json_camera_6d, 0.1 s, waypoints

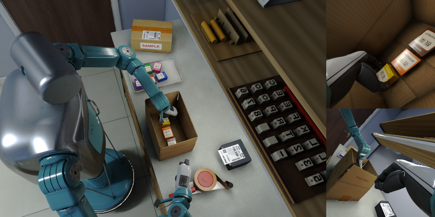R 80 238 937, 9 -8 99, 20 -97 -10, 0, tips 15 41 124, 21 51 126, 5 49 125. L 11 59 1249, -36 47 80, -88 10 -46, 44, tips 15 -17 124, 21 -76 126, 4 -77 125. Base. Camera 1161, 4 -49 -87
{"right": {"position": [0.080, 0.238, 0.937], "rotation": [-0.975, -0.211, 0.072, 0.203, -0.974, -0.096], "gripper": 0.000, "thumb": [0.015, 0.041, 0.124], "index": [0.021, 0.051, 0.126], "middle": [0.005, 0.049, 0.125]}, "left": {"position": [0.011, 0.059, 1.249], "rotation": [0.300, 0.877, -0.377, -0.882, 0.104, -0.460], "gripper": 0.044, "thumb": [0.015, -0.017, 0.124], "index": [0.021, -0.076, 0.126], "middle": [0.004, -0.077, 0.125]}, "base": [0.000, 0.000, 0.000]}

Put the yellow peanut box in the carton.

{"right": {"position": [0.080, 0.237, 0.937], "rotation": [-0.973, -0.219, 0.076, 0.213, -0.973, -0.089], "gripper": 0.000, "thumb": [0.015, 0.043, 0.123], "index": [0.021, 0.049, 0.125], "middle": [0.004, 0.048, 0.125]}, "left": {"position": [0.011, 0.058, 1.249], "rotation": [0.301, 0.875, -0.379, -0.884, 0.107, -0.455], "gripper": 0.046, "thumb": [0.015, -0.016, 0.124], "index": [0.021, -0.077, 0.126], "middle": [0.004, -0.077, 0.125]}, "base": [0.000, 0.000, 0.000]}
